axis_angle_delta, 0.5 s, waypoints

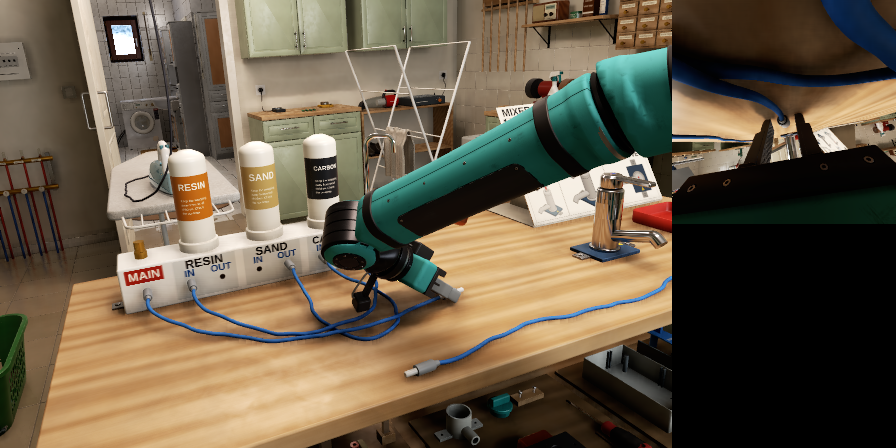R 569 302 17, 32 -72 -62, 91 41 0, 30. Base. Camera -196 543 398, 95 -8 -30, -10 -99 -6

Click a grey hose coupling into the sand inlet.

position: 0.0 -0.1 -0.1; gripper: 0.0
base: 0.0 0.0 0.0
